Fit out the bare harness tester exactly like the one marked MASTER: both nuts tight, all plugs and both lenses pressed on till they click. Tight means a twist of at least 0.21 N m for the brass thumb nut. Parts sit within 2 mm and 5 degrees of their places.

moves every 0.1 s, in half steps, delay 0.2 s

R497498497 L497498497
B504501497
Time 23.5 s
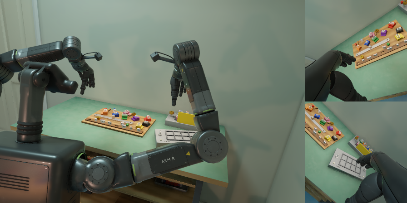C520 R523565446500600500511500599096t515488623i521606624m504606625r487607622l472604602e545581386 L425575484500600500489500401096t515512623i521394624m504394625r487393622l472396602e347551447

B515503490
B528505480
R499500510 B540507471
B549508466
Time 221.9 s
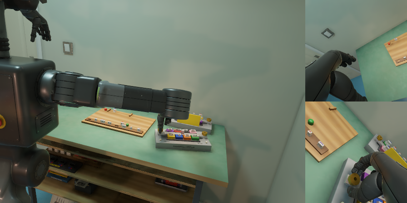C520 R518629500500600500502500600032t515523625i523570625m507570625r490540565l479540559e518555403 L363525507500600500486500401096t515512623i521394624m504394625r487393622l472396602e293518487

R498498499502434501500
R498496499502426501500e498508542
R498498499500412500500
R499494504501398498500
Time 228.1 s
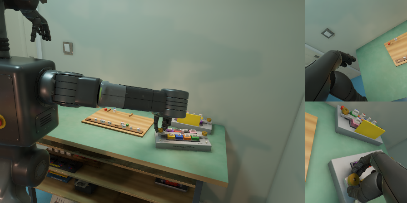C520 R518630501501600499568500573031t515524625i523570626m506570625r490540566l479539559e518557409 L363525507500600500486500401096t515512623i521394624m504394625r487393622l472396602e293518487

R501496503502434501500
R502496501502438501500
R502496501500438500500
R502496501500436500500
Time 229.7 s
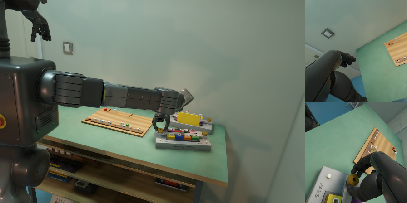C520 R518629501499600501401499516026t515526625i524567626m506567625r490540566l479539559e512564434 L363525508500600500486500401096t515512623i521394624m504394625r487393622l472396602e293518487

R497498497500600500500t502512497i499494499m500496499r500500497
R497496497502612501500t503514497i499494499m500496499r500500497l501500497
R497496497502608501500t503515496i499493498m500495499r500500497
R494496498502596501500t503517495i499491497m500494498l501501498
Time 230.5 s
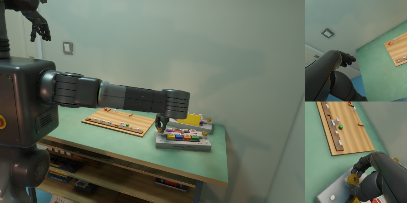C520 R518630501500600500463500593021t513529624i524566625m506566624r490540560l479540554e518557407 L363525507500600500486500401096t515512623i521394624m504394625r487393622l472396602e293519487

R494498500502562501500t504515496i498491498l500501499
R496498501500562500500t504513497i499493498m500495498r499501499l500501499
R496498501500564500500t504511497i499494498
R496498501501574498500t504510498m500496499r499501499l500501499
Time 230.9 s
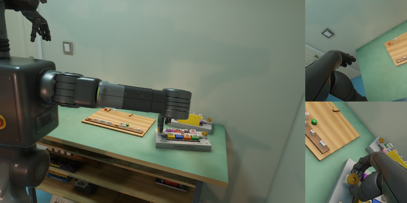C520 R518630501500600500506500600021t514529624i524566625m506566625r490541557l479540552e518555403 L363525507500600500486500401096t515512623i521394624m504394625r487393622l472396602e293519487

R496498501501584498500t503508498i499495499m500497499r500501499e501502534
R495498502501594498500t503509498i499494499
R497498503500606500500r500501499
R497498503500616500500
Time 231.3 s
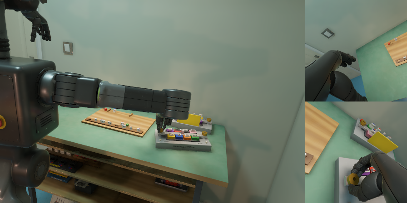C520 R518630501500600500553500585022t515529624i524567625m506566625r490542556l478541551e518556406 L363525507500600500486500401096t515512623i521394624m504394625r487393622l472396602e293518487

R497498503499622497500
R499498504499624497500t503508498i499495498m500498499
R499498504498624499500
R499498502498626499500i499496499
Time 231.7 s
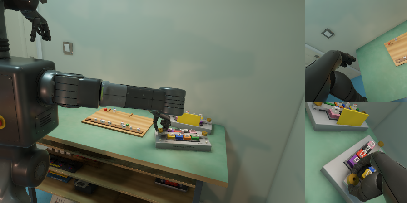C520 R518630501499600501597500525022t515528624i524566625m506566624r490543556l478542551e516560421 L363525507500600500486500401096t515512623i521394624m504394625r487393622l472396602e293518487

R499498502498624499500t503511497i499495499m500497499e455524590
R499498502499616497500t502508498i500496499m500498499
R499496502499588497500t501502500i500499500m500499500
R500498500498554499500t500499500i500501500m500501500
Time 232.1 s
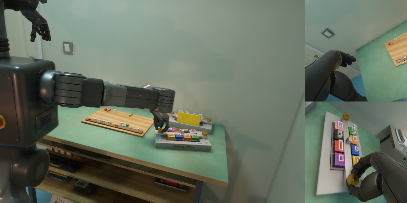C520 R518630501499600501583501444023t515528624i523566625m506566624r490543556l478542551e509565440 L363525507500600500486500401096t515512623i521394624m504394625r487393622l472396602e293518487

R501498498500526500500t501498500i500501500m500501500
R499498497t501497500i500502500m500502500
hold
Rt500499500i500501500
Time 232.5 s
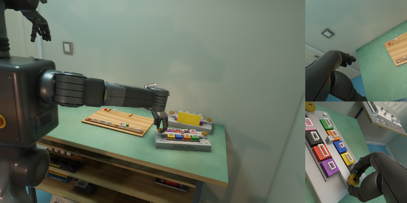C520 R518630502500600500551500414025t514526624i524567625m506567624r490543556l478542551e504568447 L363525508500600500486500401096t515512623i521394624m504394625r487393622l472396602e293518487

Rt500499500r500498504l500500503
R498496499500490500500t500499500i500501500r500499504l500499503
R498496499500472500500m500501500r500498507l501498506
R498496499500440500500m500501501r500499505l500499504
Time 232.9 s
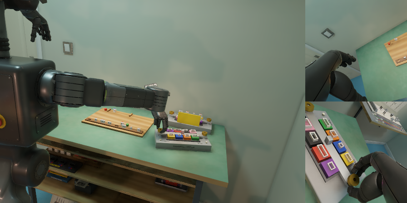C520 R518630501500600500551500414029t515525624i524568625m507569625r490542557l478541552e505568447 L363525507500600500486500401096t515512623i521394624m504394625r487393622l472396602e293518487

R499496497501408498500r500500504l500500503e534480446
R497498497501386498500r500500502l500500502
R498498495500378500500r500500502
R497498497500378500500
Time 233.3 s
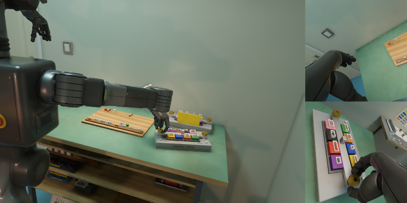C520 R518630502501600501585500447030t515524624i524569625m507570625r490541563l478540557e508566441 L363525508500600500486500401096t515512623i521394624m504394625r487393622l472396602e293518487

R499496497500378500500r500500502l501500501
R497496497500378500500
R499496497500378500500
R499498497500388500500l500499501
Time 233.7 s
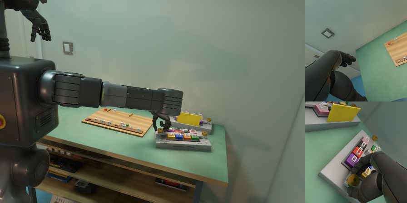C520 R518630501500600500596500528030t515524624i524569625m507570626r490541566l479540559e516561423 L363525507500600500486500401096t515512623i521394624m504394625r487393622l472396602e293518487

R501496498502400501500
R501496498502412501500
R500496500502422501500
R500498500502432501500
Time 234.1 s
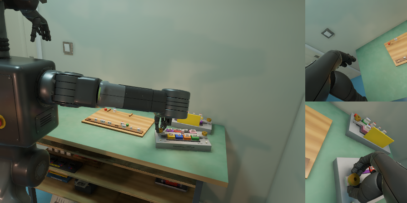C520 R518630501501600499551500586031t515524624i524570625m506570626r490541566l479539560e518557407 L363525507500600500486500401096t515512623i521394624m504394625r487393622l472396602e293518487

R502498501502436501500
R504496501500438500500
R502496501500438500500
R499496502500436500500
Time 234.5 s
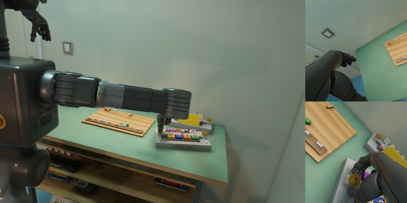C520 R518630501501600500506500600031t515524624i524570625m506570626r490541566l479539560e518555403 L363525507500600500486500401096t515512623i521394624m504394625r487393622l472396602e293518487

R498498499500436500500e501502528
R497498501500430500500
R499496502502420501500
R497498501500408500500
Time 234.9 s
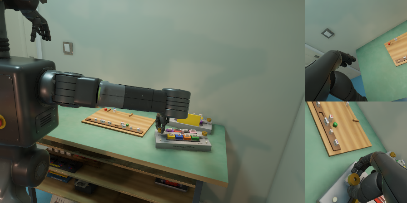C520 R518630501501600500463501593031t515524624i524570625m506570626r490541566l479539560e518556406 L363525507500600500486500401096t515512623i521394624m504394625r487393622l472396602e293518487

R497498501500396500500
R497498501500386500500t500501500i500499500m500498500
R496496501500400500500
R496496501498430499500t501507499i500497500m500496499r500500499l500500499
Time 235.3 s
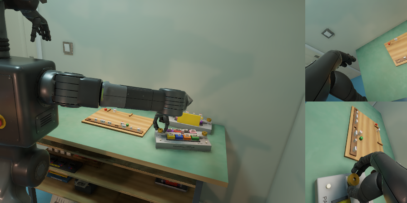C520 R519630501501600500415500552031t515524624i524570625m506570626r490541566l479539560e517560419 L363525507500600500486500401096t515512623i521394624m504394625r487393622l472396602e293518487

R499496497498474499500t500503500i500497500m500497500r500499500l501500500
R499498496498512499500t500504499m500497499
R499498496499556497500t500511497i499496498m500495498r500500498l500501498e523484440
R499498497499592497500t502518495i499492498m499492497r500500497l500500497
